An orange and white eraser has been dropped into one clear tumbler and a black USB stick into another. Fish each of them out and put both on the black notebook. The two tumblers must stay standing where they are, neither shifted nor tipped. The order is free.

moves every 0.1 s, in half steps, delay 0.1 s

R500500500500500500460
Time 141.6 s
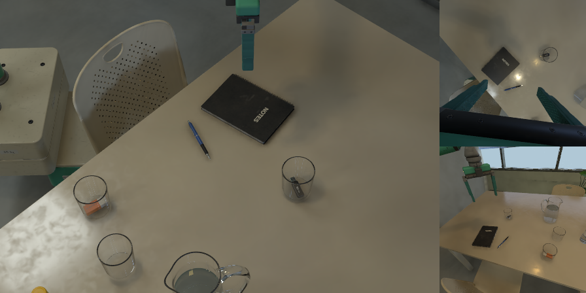C554 R504767514500600500500500400128e518711609

R509508484500508500460
R527524459500520500460
R537534442500528500460
R542536436500534500460
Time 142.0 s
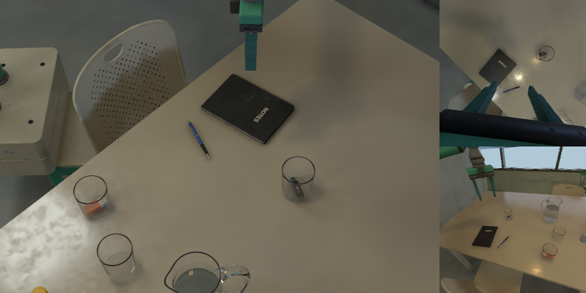C554 R508770508499600500491500400067e517712605

R541538434499538499472e486518441
R540536439499538499500e483514444
R537532442499538499500e482514446
R539534443499538499500
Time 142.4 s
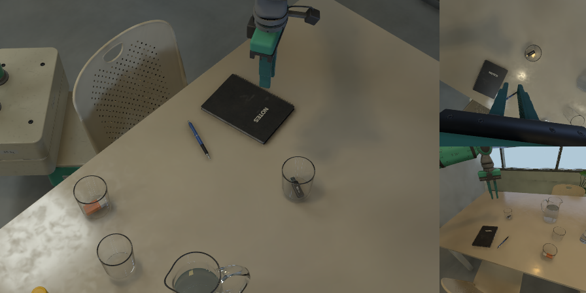C554 R516777495499600501465500406024e515717593

R537534445499538499500
R534536448500538497500
R532540448498538496500
R530544449497538497500
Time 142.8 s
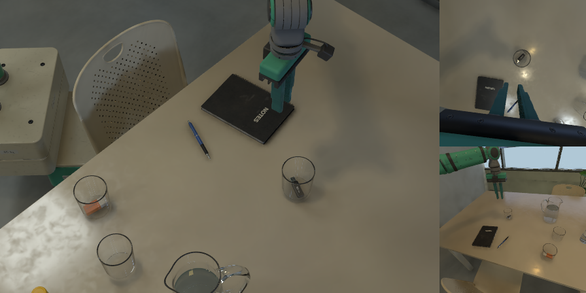C554 R524785484499600501440500420024e510721580

R532548453499538499500
R529552456499538499500
R525560461499538499500e468524449
R524568465500536497500e467526453
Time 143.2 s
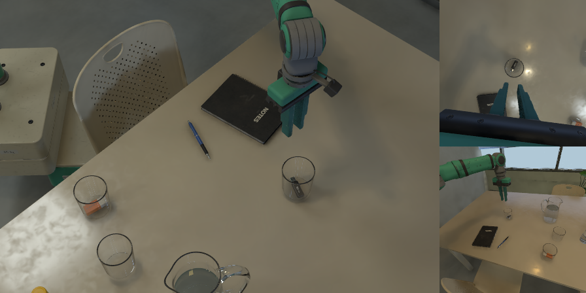C554 R530796474499600501420499440024e503726568

R519572471498536496500e470532462
R512576481499534499500e476538473
R507568490499528499500
R504558496499520499500
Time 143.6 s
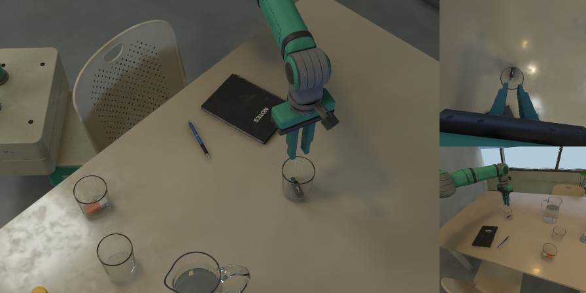C554 R533809470499600500409500459024e496733559

R503536497499512499500
hold
hold
hold
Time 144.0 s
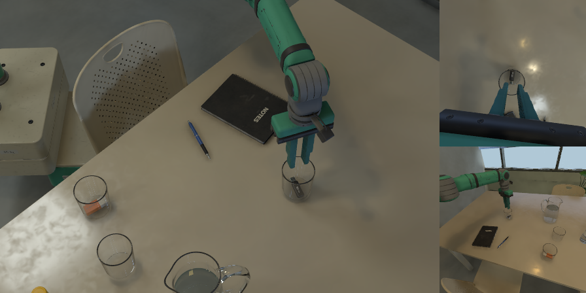C554 R533818469500600500405500469024e495738557

R500504500
R504522498499500499500
R507544495497498497500
R506560497
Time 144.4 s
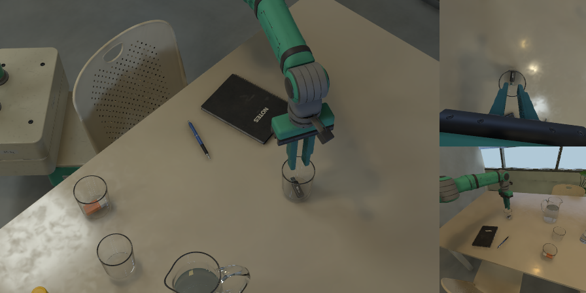C554 R534820469500600500405500469024e495738557

R503566500
R500566500
R499564499
R500556500
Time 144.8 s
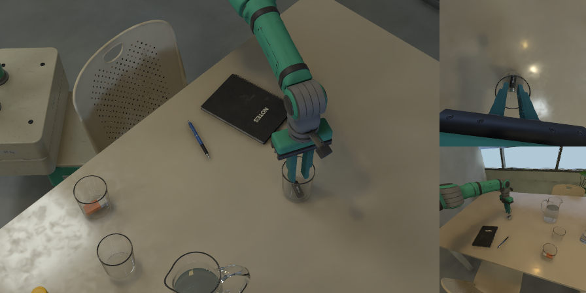C554 R534835469501600499405500468024e491746555

R501544499
R503532500
R499524499
R500512500
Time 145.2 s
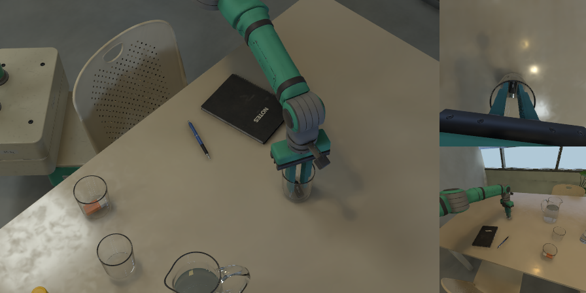C554 R534843468501600499405500468024e486751551

R500504500
hold
hold
R500500500500500500476
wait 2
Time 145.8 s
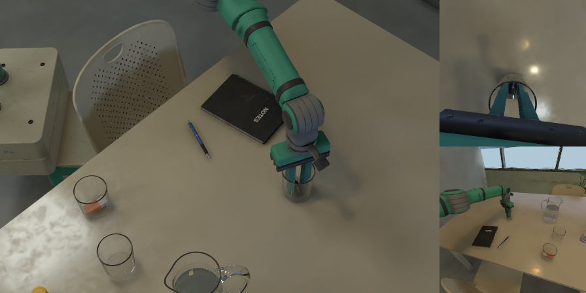C554 R534845468501600499405501468024e485752550

hold
R500486500
R500462500
R501434501e539462528
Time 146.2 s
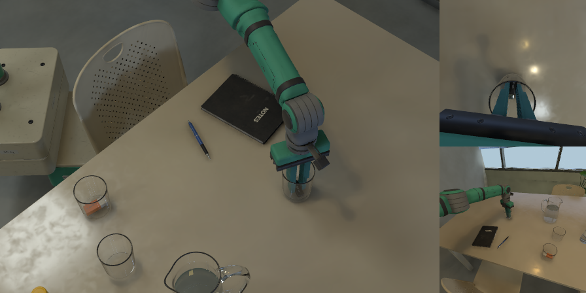C554 R534844468501600499405501468017e485751551

R501414501499500501500e541450529
R500408503e532450524
R500410500e523454516
R499434501
